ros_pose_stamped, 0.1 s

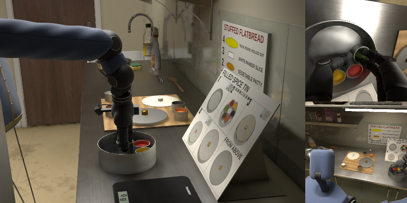R 731 -262 55, -6 34 -94, -16 92 35, 22, tips 0 -22 177, 15 22 178, -15 22 178. Base. Camera 983 -1384 560, -13 94 -30, 99 13 -1
pose: {position: {x: 0.7309, y: -0.2617, z: 0.0546}, orientation: {x: 0.085, y: -0.980, z: -0.177, w: 0.017}}
gripper: {position: 0.0216}
thumb: {thumb_x: 0.0000, thumb_y: -0.0223, thumb_z: 0.1765}
index: {index_x: 0.0152, index_y: 0.0220, index_z: 0.1777}
middle: {middle_x: -0.0152, middle_y: 0.0216, middle_z: 0.1776}
base: {forward: 0.0000, left: 0.0000, turn_left: 0.000}

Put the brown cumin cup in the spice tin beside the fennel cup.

pose: {position: {x: 0.7298, y: -0.2589, z: 0.0811}, orientation: {x: 0.083, y: -0.981, z: -0.177, w: 0.016}}
gripper: {position: 0.0211}
thumb: {thumb_x: 0.0000, thumb_y: -0.0228, thumb_z: 0.1766}
index: {index_x: 0.0152, index_y: 0.0212, index_z: 0.1777}
middle: {middle_x: -0.0152, middle_y: 0.0216, middle_z: 0.1777}
base: {forward: 0.0000, left: -0.0001, turn_left: 0.000}
